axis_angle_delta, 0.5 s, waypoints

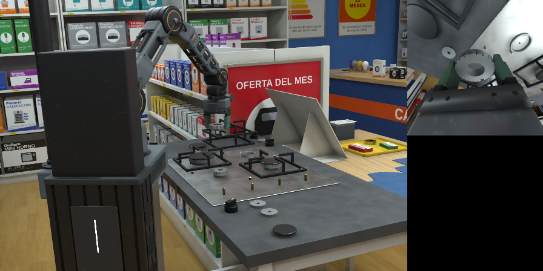R 470 -241 116, 0 1 -100, -23 -97 -1, 68. Base. Camera -1248 -454 470, 96 15 -22, 14 -99 -5

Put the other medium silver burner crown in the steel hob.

position: -2.9 -6.5 -0.2; rotation: 0.00 0.01 -1.00 37.9; gripper: 5.7
base: 0.0 0.0 0.0
